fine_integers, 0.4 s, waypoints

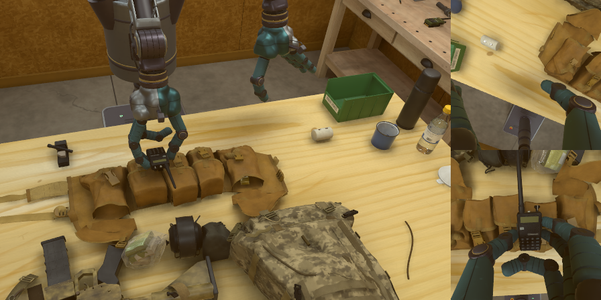R 923 -85 138, 27 -3 -96, -4 -100 2, 54, tips 0 -33 236, 37 48 237, 0 49 240, -37 -34 165. L 801 354 231, 19 8 -98, 42 -91 0, 190, tips 0 54 232, 37 -171 200, 0 -164 206, -37 -171 200. Camera 1791 -217 1036, -65 27 -71, 31 95 7
92272,-8536,13823,30892,-581,4285,5363,0,-3281,23552,3685,4769,23729,0,4912,23958,-3685,-3446,16464,80093,35407,23057,-30138,-6576,-3194,18999,0,5426,23183,3685,-17139,19956,0,-16402,20636,-3685,-17141,19954

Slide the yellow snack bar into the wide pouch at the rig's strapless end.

92470,-8511,13838,30890,-576,4511,3913,0,-1060,22866,3685,3238,23413,0,3265,23665,-3685,-3462,16387,80061,35425,23077,-30137,-6582,-3174,18949,0,5440,23224,3685,-17136,19967,0,-16424,20619,-3685,-17158,19945
